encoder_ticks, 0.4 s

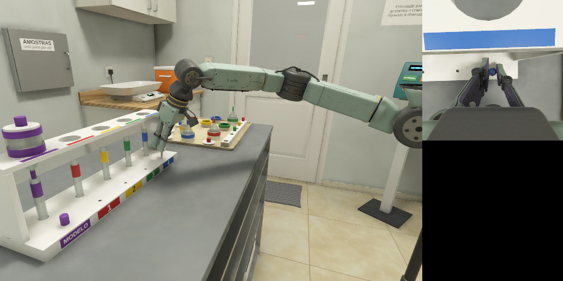R joints 1 104 -92 62 -94 77 -132, 877 355 77, 40 11 -91, 25 -97 -1, 15. Torso joints 619. Base. Camera 301 870 343, 56 -77 -32, -81 -59 2
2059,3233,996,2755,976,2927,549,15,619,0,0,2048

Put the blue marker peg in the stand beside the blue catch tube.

2055,3218,987,2750,973,2919,548,8,619,0,0,2048
